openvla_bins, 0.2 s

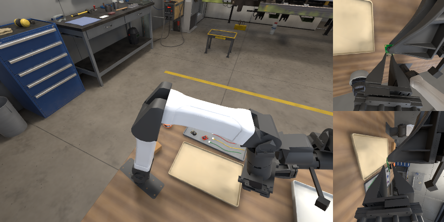R 323 202 516, -90 13 41, -38 -67 -63, 19. L 300 208 501, 29 79 54, 80 11 -59, 13. Camera 649, 0 -72 -70

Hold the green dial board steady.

125 128 130 128 128 128 65 128 128 128 128 128 128 33
